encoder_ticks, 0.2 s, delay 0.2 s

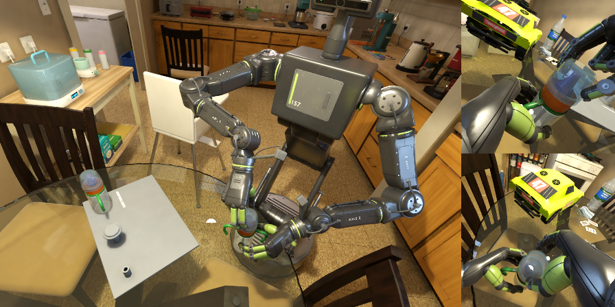R joints 77 25 -88 101 49 -62 80, 504 33 157, -8 29 -95, 98 18 -3, 47, tips 15 16 124, 23 78 125, 6 78 125, -10 42 56, -22 41 51. L joints 18 35 -48 99 9 -17 103, 502 44 59, 23 -88 -42, -97 -25 0, 53, tips 16 -13 125, 21 -81 125, 4 -81 125, -12 -77 122, -28 -76 109. Torso joints 420. Base. Camera 855 182 693, -65 -42 -64, -60 80 8
2929,2333,1042,3199,2605,1347,2955,47,15,16,124,23,78,125,6,78,125,-10,42,56,-22,41,51,2256,2446,1497,3171,2153,1856,3222,53,16,-13,125,21,-81,125,4,-81,125,-12,-77,122,-28,-76,109,420,0,0,2048

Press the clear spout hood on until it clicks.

2912,2336,1032,3202,2564,1364,2971,32,19,56,111,22,57,121,5,57,119,-10,42,56,-21,41,51,2254,2442,1497,3161,2152,1865,3222,38,15,-39,120,21,-67,123,5,-73,123,-12,-74,122,-28,-77,109,424,0,0,2048
